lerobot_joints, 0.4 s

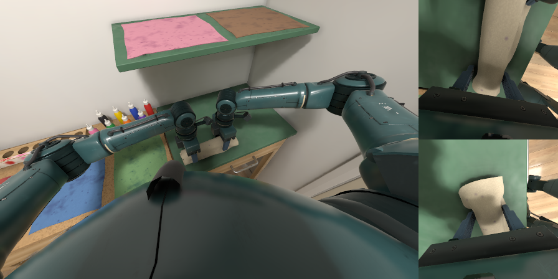R joints 76 39 -98 104 76 -76 -33, 423 -144 818, -1 1 -100, -98 -17 1, 62. L joints 61 13 -81 94 63 -92 -2, 396 -13 818, -1 -2 -100, -99 -17 2, 62. Torso joints 390. Base. Head -13 54. Camera 100 -16 1308, 57 -13 -81, -22 -97 0
{"right_j1.pos": 76.1, "right_j2.pos": 38.7, "right_j3.pos": -98.0, "right_j4.pos": 103.6, "right_j5.pos": 76.2, "right_j6.pos": -76.1, "right_j7.pos": -32.9, "right_grip.pos": 56, "left_j1.pos": 60.9, "left_j2.pos": 13.4, "left_j3.pos": -81.3, "left_j4.pos": 94.4, "left_j5.pos": 63.0, "left_j6.pos": -92.2, "left_j7.pos": -2.3, "left_grip.pos": 56, "t1.pos": 389.6, "forward.pos": 0.0, "left.pos": 0.0, "turn_left.pos": 0.0, "pan.pos": -12.9, "tilt.pos": 54.2}

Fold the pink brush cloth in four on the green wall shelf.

{"right_j1.pos": 77.2, "right_j2.pos": 39.3, "right_j3.pos": -97.2, "right_j4.pos": 104.8, "right_j5.pos": 76.7, "right_j6.pos": -77.1, "right_j7.pos": -32.4, "right_grip.pos": 60, "left_j1.pos": 62.0, "left_j2.pos": 13.4, "left_j3.pos": -80.6, "left_j4.pos": 95.4, "left_j5.pos": 63.5, "left_j6.pos": -93.4, "left_j7.pos": -1.7, "left_grip.pos": 60, "t1.pos": 389.7, "forward.pos": 0.0, "left.pos": 0.0, "turn_left.pos": 0.0, "pan.pos": -12.9, "tilt.pos": 54.2}
